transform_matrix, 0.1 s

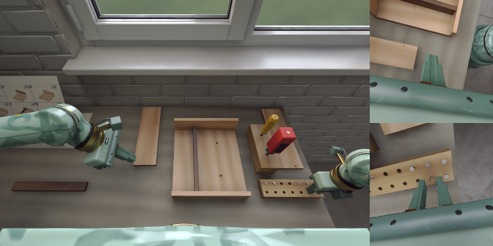R 262 -439 62, 0 0 -100, 0 -100 0, 20. L 326 163 183, 1 -50 -86, -100 -1 0, 0. Base. Head 0 55. Camera 118 0 664, 57 0 -82, 0 -100 0
right matrix: 1.000 -0.003 -0.001 0.262 -0.003 -1.000 0.000 -0.439 -0.001 0.000 -1.000 0.062; gripper: 0.020
left matrix: 0.007 -1.000 0.005 0.326 -0.864 -0.008 -0.504 0.163 0.504 -0.001 -0.864 0.183; gripper: 0.000
base: 0.000 0.000 0.000
head: 0.000 0.960

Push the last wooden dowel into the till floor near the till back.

right matrix: 1.000 -0.003 0.000 0.262 -0.003 -1.000 0.000 -0.439 0.000 0.000 -1.000 0.048
head: -0.002 0.960
